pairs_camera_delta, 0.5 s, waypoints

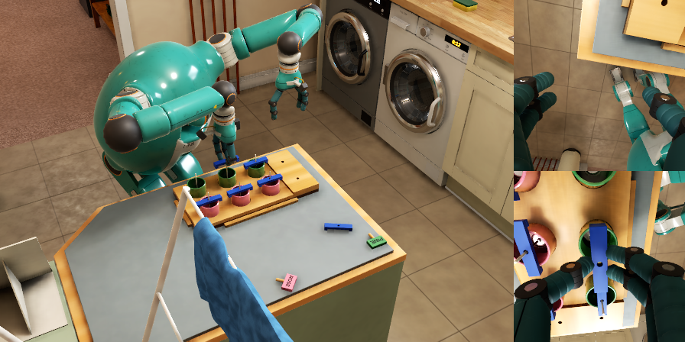R -91 -37 1647, 0 73 69, -46 -61 65, 11, tips 0 -14 145, 12 14 146, -12 14 147. L 101 -199 1805, 1 79 62, -83 35 -43, 91, tips 0 54 146, 12 -54 147, -12 -54 147. Base. Camera 1120, -2 -78 -62

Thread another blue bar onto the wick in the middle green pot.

R: position x=-1 y=+11 z=+11 rotation rx=+0.1 ry=+0.0 rz=+0.0 grip=-11 thumb thumb_x=+0 thumb_y=+9 thumb_z=-4 index index_x=+0 index_y=-7 index_z=-2 middle middle_x=+0 middle_y=-9 middle_z=-3 | L: position x=+0 y=+0 z=+0 grip=+1 thumb thumb_x=+0 thumb_y=+0 thumb_z=+0 index index_x=+0 index_y=+0 index_z=+0 middle middle_x=+0 middle_y=-1 middle_z=+0 | base forward=+0 left=+0 turn_left=+0.0
